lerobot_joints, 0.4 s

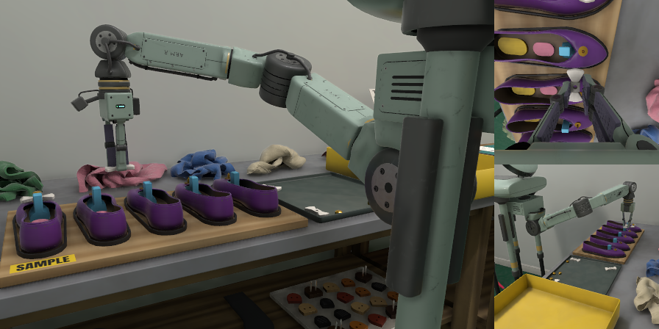R joints 4 114 -90 68 -68 100 -27, 731 319 957, -1 -1 -100, 100 4 -1, 20. Torso joints 572. Base. Camera -139 474 1131, 86 -46 -21, -47 -88 1
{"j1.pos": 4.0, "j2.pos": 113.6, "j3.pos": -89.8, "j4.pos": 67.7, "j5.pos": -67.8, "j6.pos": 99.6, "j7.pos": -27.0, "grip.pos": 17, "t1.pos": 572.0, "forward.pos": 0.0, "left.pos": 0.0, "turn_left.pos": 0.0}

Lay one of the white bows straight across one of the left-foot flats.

{"j1.pos": 0.5, "j2.pos": 111.5, "j3.pos": -91.9, "j4.pos": 64.3, "j5.pos": -69.6, "j6.pos": 97.7, "j7.pos": -25.4, "grip.pos": 14, "t1.pos": 572.1, "forward.pos": 0.0, "left.pos": 0.0, "turn_left.pos": 0.0}
